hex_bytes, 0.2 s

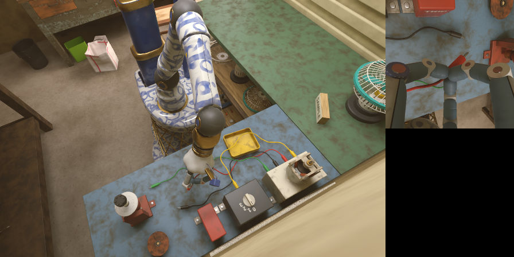R -44 662 184, -24 91 -35, -97 -21 13, 1, tips 0 -9 133, 5 3 130, -8 5 133. Base. Camera 775, -6 86 50, 100 7 0

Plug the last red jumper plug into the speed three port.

7EE7A072A8E07F6673FFF80080080080080080080D7FF7F6800800800
